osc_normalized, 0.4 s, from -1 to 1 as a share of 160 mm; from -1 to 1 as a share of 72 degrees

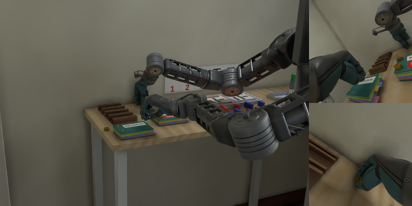R 619 -445 15, 1 1 -100, 41 -91 0, 14, tips 15 32 125, 24 61 125, 6 61 125, -10 40 66. L 593 -128 66, 57 -34 -75, -64 39 -67, 0, tips 15 -42 124, 23 -50 125, 7 -49 125, -10 -40 63. Base. Camera 578 1203 541, -1 -95 -30, -100 1 2

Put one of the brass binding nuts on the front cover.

[0.001, 0.000, 0.020, 0.000, 0.000, 0.000, 1.00, 0.010, 0.094, -0.032, -0.010, -0.060, -0.012, -0.005, -0.049, -0.014, 0.000, 0.000, -0.028, 0.000, 0.000, 0.000, 0.000, 0.000, 0.000, 1.00, -0.006, 0.017, 0.005, 0.006, -0.005, -0.002, 0.000, 0.000, 0.000, 0.000, -0.006, -0.012, 0.000, 0.000, 0.000]
